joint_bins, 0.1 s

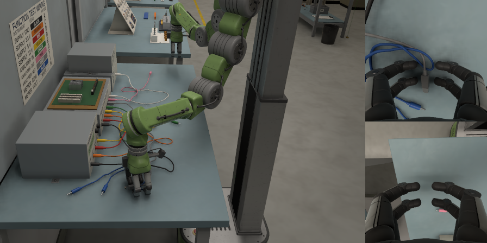R joints 64 -18 57 67 130 135 -25, 253 -545 86, 0 0 -100, -1 100 0, 20, tips 19 -18 131, 18 18 131, -18 18 130, -18 -18 131. L joints 43 16 7 73 140 118 26, 412 507 -3, 1 0 -100, -33 94 0, 32, tips 18 24 130, 18 -24 130, -18 -24 130, -18 24 130. Torso joints 818. Base. Camera 354 1445 781, -7 -87 -49, -100 5 5

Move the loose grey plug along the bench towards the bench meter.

128 128 128 128 128 128 128 41 128 128 128 128 128 128 128 128 128 128 128 128 128 127 129 129 128 129 127 79 128 131 128 128 125 128 128 125 128 128 131 128 128 128 128 128
